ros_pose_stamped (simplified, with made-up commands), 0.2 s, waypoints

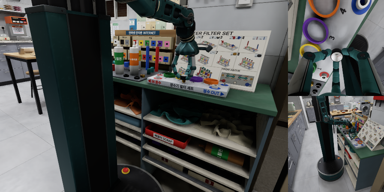R 154 346 824, 0 0 -100, -9 -100 0, 32, tips 0 -23 153, 23 13 153, -21 12 153. Base. Camera 392 -348 983, -51 78 -35, 83 56 2
pose: {position: {x: 0.1545, y: 0.3459, z: 0.8239}, orientation: {x: -0.999, y: 0.046, z: -0.001, w: 0.001}}
gripper: {position: 0.0322}
thumb: {thumb_x: 0.0000, thumb_y: -0.0225, thumb_z: 0.1527}
index: {index_x: 0.0228, index_y: 0.0132, index_z: 0.1531}
middle: {middle_x: -0.0210, middle_y: 0.0121, middle_z: 0.1525}
base: {forward: 0.0000, left: 0.0000, turn_left: 0.000}

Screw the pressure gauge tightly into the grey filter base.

pose: {position: {x: 0.1554, y: 0.3457, z: 0.8228}, orientation: {x: -1.000, y: 0.007, z: -0.001, w: 0.001}}
gripper: {position: 0.0343}
thumb: {thumb_x: 0.0000, thumb_y: -0.0238, thumb_z: 0.1523}
index: {index_x: 0.0238, index_y: 0.0132, index_z: 0.1522}
middle: {middle_x: -0.0220, middle_y: 0.0131, middle_z: 0.1515}
base: {forward: -0.0001, left: 0.0000, turn_left: 0.000}
